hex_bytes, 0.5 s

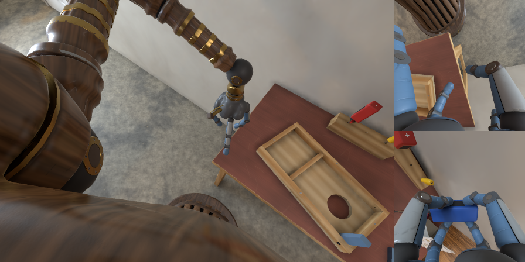R 837 467 293, 66 66 35, 74 -54 -39, 49, tips 0 -34 176, 30 -6 175, -6 35 176, -38 4 178. L 135 726 394, 1 99 -11, -99 3 15, 49, tips 0 34 179, 146 0 158, 0 -35 178, -146 0 158. Base. Camera 876, 0 90 45, 100 0 0

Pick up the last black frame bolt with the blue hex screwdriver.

A043536218B53F86C7D2D800800800800800800800800800800800800CE357A5F67AD722A35BEF800800800800800800800800800800800800800800800
